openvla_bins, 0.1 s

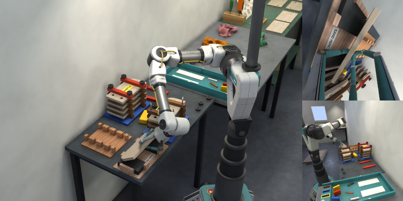R -44 222 2029, -60 36 72, -60 -80 -9, 7, tips 0 -18 196, 3 5 195, -3 5 195. Base. Camera 1437, 0 -82 -57

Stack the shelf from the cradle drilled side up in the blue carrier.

127 126 127 128 128 128 77 128 128 128 128 128 128 128 128 128 128 128 128
